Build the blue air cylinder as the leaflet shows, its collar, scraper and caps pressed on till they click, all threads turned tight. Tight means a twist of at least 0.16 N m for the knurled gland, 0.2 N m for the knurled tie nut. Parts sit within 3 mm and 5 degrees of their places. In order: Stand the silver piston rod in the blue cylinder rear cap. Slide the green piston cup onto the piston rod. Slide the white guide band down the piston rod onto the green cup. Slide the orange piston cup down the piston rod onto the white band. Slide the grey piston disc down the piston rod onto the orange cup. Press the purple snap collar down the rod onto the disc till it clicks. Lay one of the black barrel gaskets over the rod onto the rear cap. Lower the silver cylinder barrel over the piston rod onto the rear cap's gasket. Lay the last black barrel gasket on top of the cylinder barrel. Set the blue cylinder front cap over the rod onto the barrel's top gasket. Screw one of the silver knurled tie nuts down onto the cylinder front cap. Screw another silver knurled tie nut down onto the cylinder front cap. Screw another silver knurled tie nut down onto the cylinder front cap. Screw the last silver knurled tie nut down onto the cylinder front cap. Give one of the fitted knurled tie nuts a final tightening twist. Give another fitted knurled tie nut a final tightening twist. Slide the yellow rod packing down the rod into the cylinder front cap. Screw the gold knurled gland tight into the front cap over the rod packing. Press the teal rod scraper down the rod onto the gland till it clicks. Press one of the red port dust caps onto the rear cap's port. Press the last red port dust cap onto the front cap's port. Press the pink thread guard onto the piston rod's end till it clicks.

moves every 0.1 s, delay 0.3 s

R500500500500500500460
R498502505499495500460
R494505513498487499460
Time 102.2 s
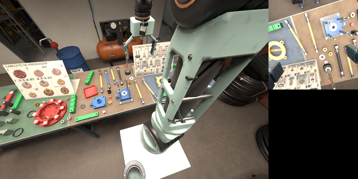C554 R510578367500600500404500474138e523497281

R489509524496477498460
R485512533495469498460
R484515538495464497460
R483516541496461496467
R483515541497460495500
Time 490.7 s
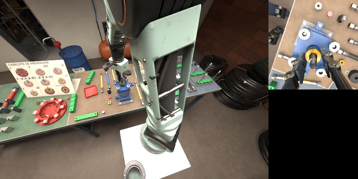C554 R479619354500600500425499566035e506501286

R502499500500556499500
R502499500500543499500
R502499500500528500500
R502499500500522500500
R502499500500520499500
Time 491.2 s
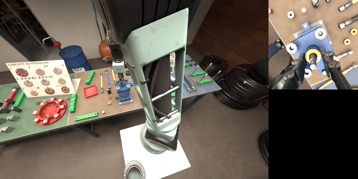C554 R479620354499600500508500600035e502502284

R502499500500519499500
R502499500500522499500
R502499500500535499500
R502499500500547500500
R502499500500534500500
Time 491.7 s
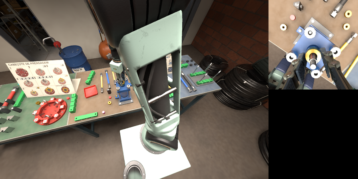C554 R479620354499600500546500589035e500502283

hold
hold
hold
R501500500500500500500
hold
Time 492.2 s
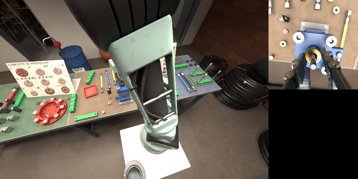C554 R479620354499600500581500559035e498503282

hold
hold
R500500500500500500500
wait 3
R501499500500475500510
R502499500500450499506
R502499500500441500500
R500499500499441500500
R499500500499441500500
R499500501500440500500
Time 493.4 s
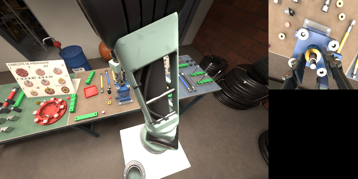C554 R480620354500600500546500589043e501502283

R500500501500442500500
R500500500500440500500
R500500500500441501500
R500500500500442500500
R500500500500441500500
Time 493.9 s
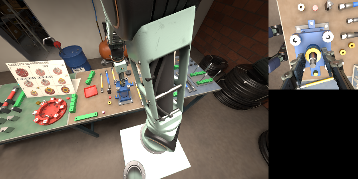C554 R480619354500600500441500581041e505501286

R499500500499441500500
R499500499499440500500e501500502
R500500500500442500500
R499500499500442500500
R500500500500441500500
